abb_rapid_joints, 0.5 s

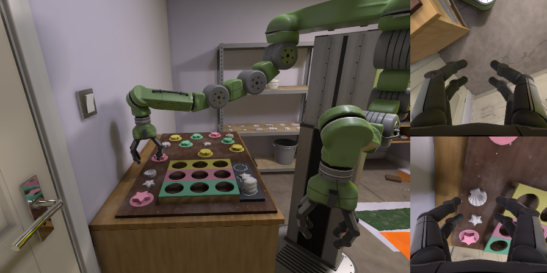R joints 25 52 9 38 44 -125 -138, 626 -454 95, -2 1 -100, -92 40 2, 63, tips 19 -39 147, 18 39 147, -18 39 146, -18 -39 147. L joints 0 -12 72 49 54 -139 -17, 512 197 80, 0 0 -100, -33 94 0, 41, tips 19 29 146, 18 -29 147, -18 -30 147, -18 29 147. Torso joints 740. Base. Camera 963 310 456, -62 -72 -33, -75 66 -3
T_ROB_R: MoveAbsJ [25.2,52.4,9.0,37.9,43.9,-124.9,-137.8], vmax, fine, tool0;
T_ROB_R: g_MoveTo 62.8;
T_ROB_R: Set_thumb [18.6,-39.4,146.5];
T_ROB_R: Set_index [18.4,39.4,146.6];
T_ROB_R: Set_middle [-18.4,39.3,146.4];
T_ROB_R: Set_ring [-18.4,-39.2,146.7];
T_ROB_L: MoveAbsJ [0.1,-12.1,71.7,49.3,53.7,-139.5,-17.0], vmax, fine, tool0;
T_ROB_L: g_MoveTo 41.2;
T_ROB_L: Set_thumb [18.6,28.7,146.5];
T_ROB_L: Set_index [18.4,-28.5,146.7];
T_ROB_L: Set_middle [-18.4,-29.7,147.0];
T_ROB_L: Set_ring [-18.4,28.9,146.7];
Set_torso [740.1];
Set_base [0.0,0.0,0.0];

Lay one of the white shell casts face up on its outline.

T_ROB_R: MoveAbsJ [25.2,54.3,4.1,36.3,38.8,-116.5,-143.0], vmax, fine, tool0;
T_ROB_R: g_MoveTo 63.3;
T_ROB_R: Set_thumb [18.6,-39.2,146.5];
T_ROB_R: Set_index [18.4,39.7,146.6];
T_ROB_R: Set_middle [-18.4,39.2,146.5];
T_ROB_R: Set_ring [-18.4,-39.0,146.6];
T_ROB_L: MoveAbsJ [0.1,-12.1,71.7,49.2,53.7,-139.5,-16.9], vmax, fine, tool0;
T_ROB_L: g_MoveTo 41.0;
T_ROB_L: Set_thumb [18.6,28.8,146.5];
T_ROB_L: Set_index [18.4,-28.8,146.8];
T_ROB_L: Set_middle [-18.4,-29.4,147.0];
T_ROB_L: Set_ring [-18.4,28.5,146.6];
